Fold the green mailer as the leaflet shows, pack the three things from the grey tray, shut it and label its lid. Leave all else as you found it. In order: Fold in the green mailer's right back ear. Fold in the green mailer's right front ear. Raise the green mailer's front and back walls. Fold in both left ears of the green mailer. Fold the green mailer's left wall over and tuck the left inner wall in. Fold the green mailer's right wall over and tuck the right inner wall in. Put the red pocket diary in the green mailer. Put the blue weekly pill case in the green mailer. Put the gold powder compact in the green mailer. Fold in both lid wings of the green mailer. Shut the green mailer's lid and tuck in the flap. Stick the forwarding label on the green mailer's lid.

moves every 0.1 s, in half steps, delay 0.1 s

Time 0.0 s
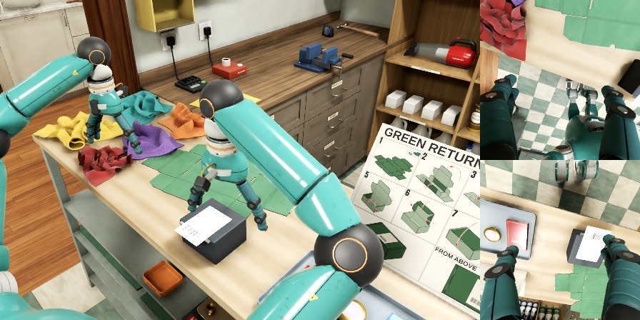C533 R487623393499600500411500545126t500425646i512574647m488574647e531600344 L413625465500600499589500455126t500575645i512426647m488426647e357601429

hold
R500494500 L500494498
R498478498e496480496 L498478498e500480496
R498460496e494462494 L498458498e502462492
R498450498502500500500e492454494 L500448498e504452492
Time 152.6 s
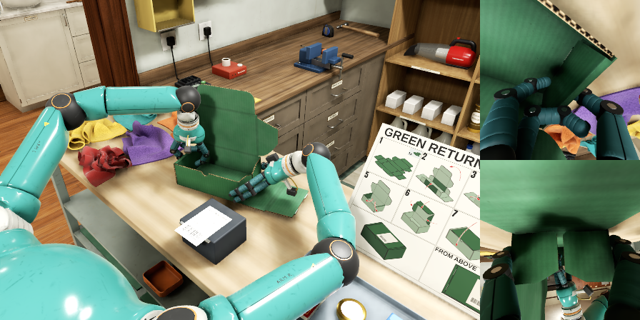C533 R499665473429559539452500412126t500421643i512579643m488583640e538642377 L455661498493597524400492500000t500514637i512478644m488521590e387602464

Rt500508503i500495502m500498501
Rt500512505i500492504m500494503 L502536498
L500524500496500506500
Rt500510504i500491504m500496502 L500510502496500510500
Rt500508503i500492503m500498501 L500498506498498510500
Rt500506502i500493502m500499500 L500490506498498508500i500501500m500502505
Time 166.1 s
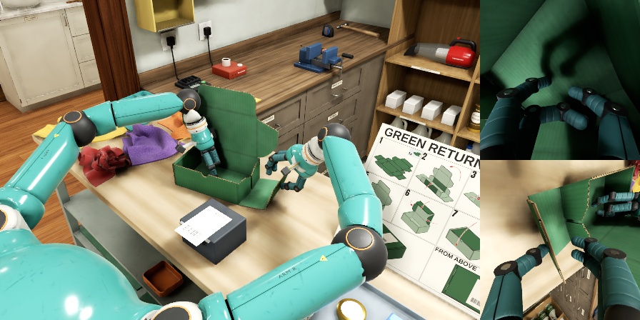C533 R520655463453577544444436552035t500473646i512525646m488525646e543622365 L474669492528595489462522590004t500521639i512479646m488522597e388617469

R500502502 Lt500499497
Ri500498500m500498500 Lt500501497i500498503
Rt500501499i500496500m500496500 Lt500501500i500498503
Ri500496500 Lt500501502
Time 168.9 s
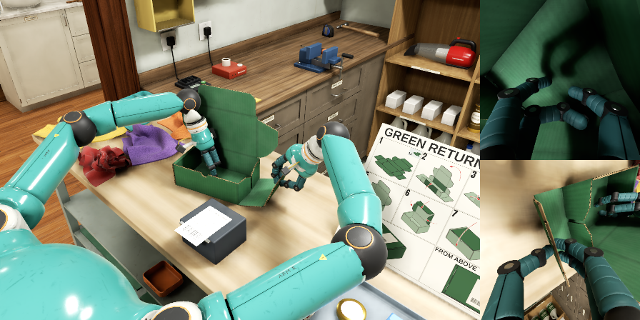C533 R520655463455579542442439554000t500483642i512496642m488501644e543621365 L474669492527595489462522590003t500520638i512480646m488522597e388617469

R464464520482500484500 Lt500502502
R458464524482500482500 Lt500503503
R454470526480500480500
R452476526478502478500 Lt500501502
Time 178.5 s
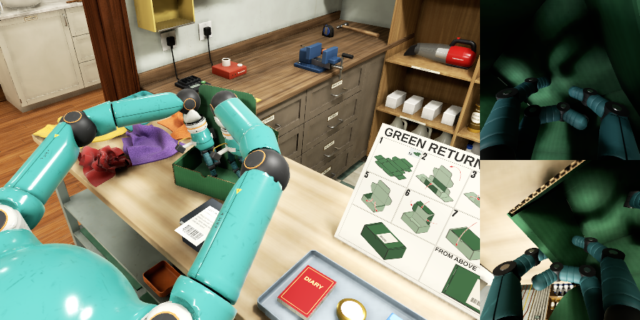C533 R499660473524597505444510582004t500481638i512527648m488478597e506604398 L473669492527595489462522590005t500522639i512478646m488522597e388617469

Lt500498499i500502503
Lt500497497
Li500500503
Lt500501501i500497503
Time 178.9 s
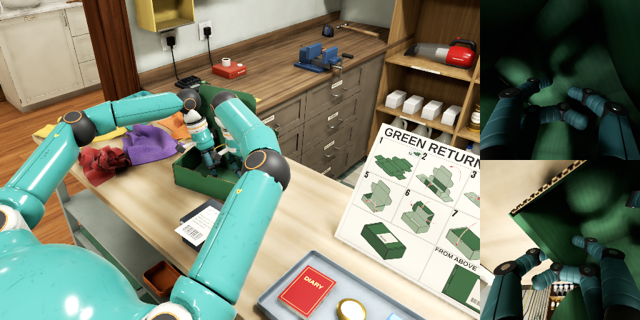C533 R499660473524597505444510582002t500483637i512527648m488478597e506604398 L474669491527595488462522590001t500519637i512481646m488522597e389617469

Lt500503503i500495503
Rt500499503i500498499 Li500493503
Ri500486499 Lt500502502i500491503
Rt500501501i500487499 Lt500501501i500490503
Rt500505498 Lt500500499
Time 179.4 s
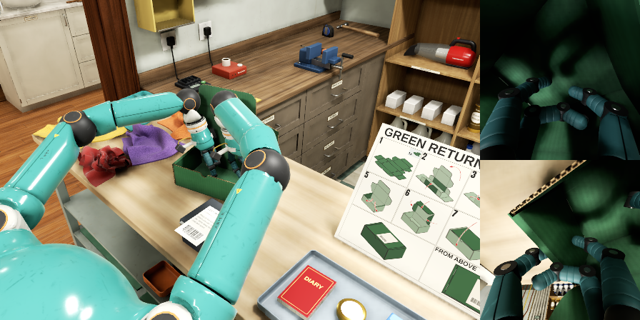C533 R499659473524597505444509582004t500481640i512525648m488478597e506604398 L473669492527595489462522590004t500521639i512479646m488522597e388617469

R502504500498500500500t500508496 Lt500500497
Lt500503497i500493503
R500504502t500507496 Lt500501499i500495503
Rt500507496 Lt500501502i500497503
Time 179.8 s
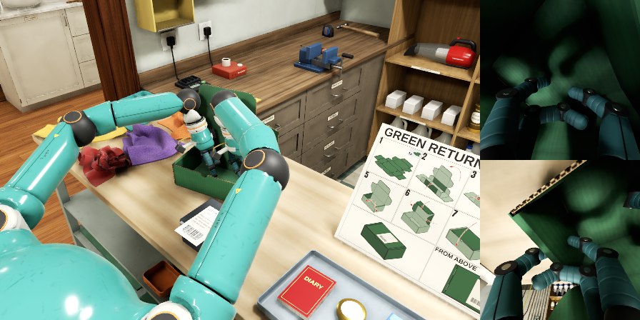C533 R499659473524597505444510582000t500482639i512520648m488478597e506604398 L473669492527595489462522590004t500521637i512478646m488522597e388617469

Lt500500503i500499503
Lt500500503i500500503
Li500501503
Lt500498500
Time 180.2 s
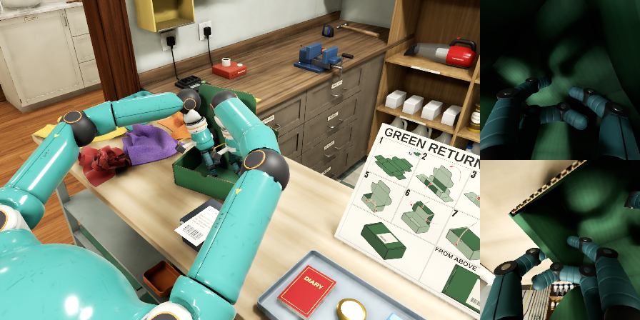C533 R499660473524597505444510582000t500482638i512519648m488478597e506604398 L473669492527595489462522590005t500522639i512479646m488522597e388617469

Lt500497497i500500503
Rt500500502i500497499 Lt500498497i500499503
Rt500501501i500481493 Lt500500499i500497503
Rt500503499 Lt500502502i500495503
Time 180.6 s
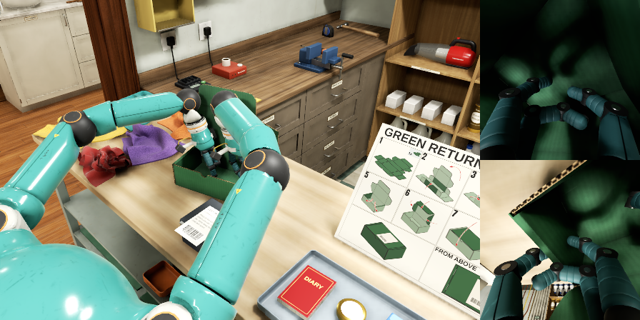C533 R499660473524597505444510582000t500482639i512519648m488478597e506604398 L474669492527595488462522590001t500519637i512481646m488522597e389617469

Rt500506496 Lt500503503i500493503
Li500492503
Lt500501502i500492503
Rt500509495 Lt500501500i500492503
Rt500511495 Lt500499498
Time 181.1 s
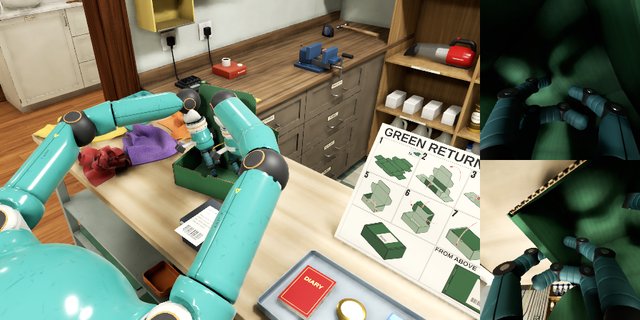C533 R499659473523597505444509582000t500480639i512514647m488478597e505604399 L473669492528595489462522590004t500521639i512478646m488522597e388617469

Lt500500497
Li500494503
Lt500501501i500496503
Lt500501503i500497503
Lt500501503i500499503
Rt500501501i500491497 Lt500501502i500499503
Rt500504500i500482492 Lt500500501i500500503
Rt500507497 Lt500499498
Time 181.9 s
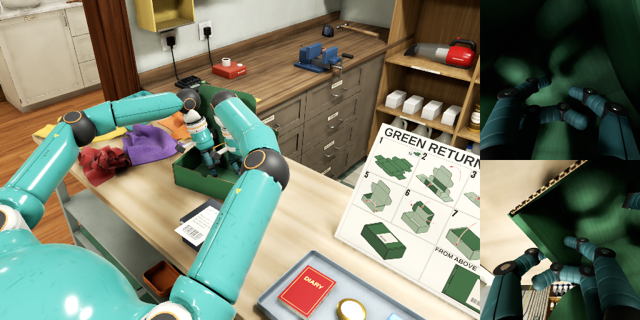C533 R499659473523597505444509582000t500480640i512514647m488478597e506604398 L473669492528595489462522590004t500522639i512479646m488522597e388617469

Rt500509495 Lt500498497
Li500498503
Rt500510495 Lt500501501i500497503
Rt500511495 Lt500502503i500496503
Rt500512494 Lt500502503i500495503
Li500493503
Li500493503
Lt500500498i500492503
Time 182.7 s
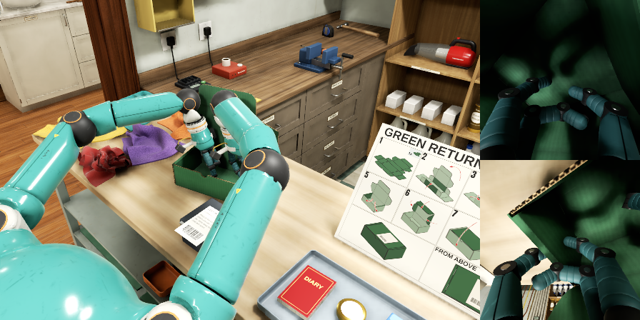C533 R499659473523597505444509582000t500481639i512514647m488478597e506604398 L473669492528595489462522590004t500521639i512479646m488522597e388617469

Lt500500497
hold
Lt500500501i500494504
R502504502494502496500 Lt500501503i500495504
R500508502488504490500 Li500496503
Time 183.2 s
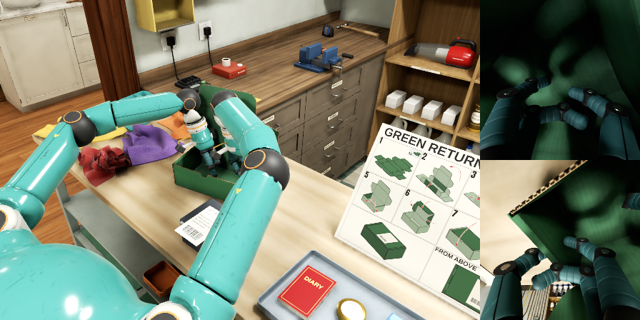C533 R499659473523597505444509582000t500481639i512514647m488478597e506604398 L473669492528595489462522590004t500521637i512478646m488522597e388617469

R500512504482504486500 Lt500501502
R502514504480506486500t500502501 Lt500500501
R502516502t500506498 Lt500499498i500496503
R504514500496502496500t500511495 Lt500499497
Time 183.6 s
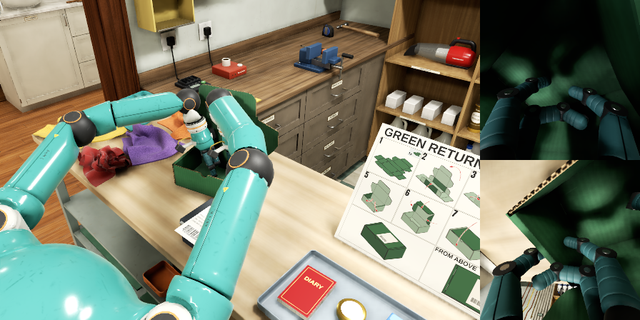C533 R498660473529595495447520582001t500478641i512514645m488478597e497607403 L473669492528595489462522590004t500521639i512479646m488522597e388617469

R506512498502500502500t500513495 Lt500500497i500497503
R504510496504498504500t500515495 Lt500501500i500498503
R504510498504498504500t500516494 Lt500502503
R504510498504498504500t500517494
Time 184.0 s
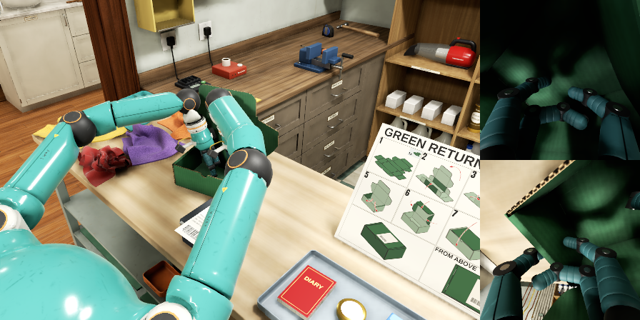C533 R498660473528596497446518582001t500478641i512513645m488478597e499606403 L473669492528595489462522590003t500521636i512479646m488522597e389617469

R502510500506498504500 Li500496503
R502508500506498504500e518490488 Lt500500501
Lt500498499i500495503
Lt500497497i500494503
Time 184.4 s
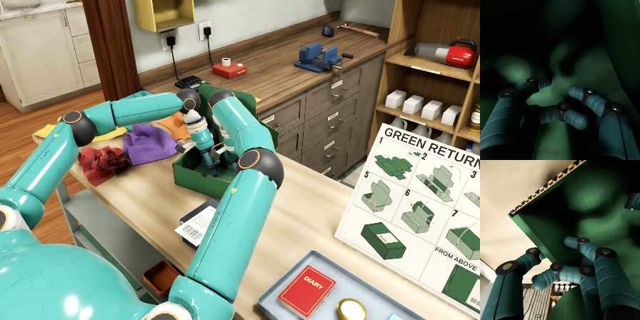C533 R499659473525597503444512582000t500481641i512515646m488478597e504604399 L473669492528595489462522590004t500522639i512480646m488522597e389617469

Lt500498497
R500508504500500500500 Lt500501500i500493503
Lt500502502
Lt500502503
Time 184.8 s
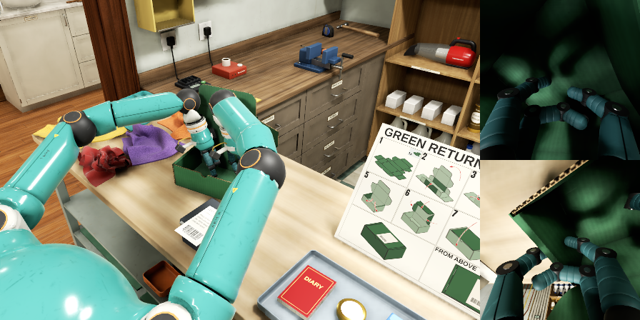C533 R499659473525597503444512582000t500482641i512515647m488478597e504604399 L473669492528595489462522590002t500520637i512479646m488522597e388617469

R500508504502500502500 Lt500502502i500494503
R500504502506500506500 Lt500501502i500495504
R500502502510498508500 Lt500501500i500496503
R500500502512496510500 Lt500499498
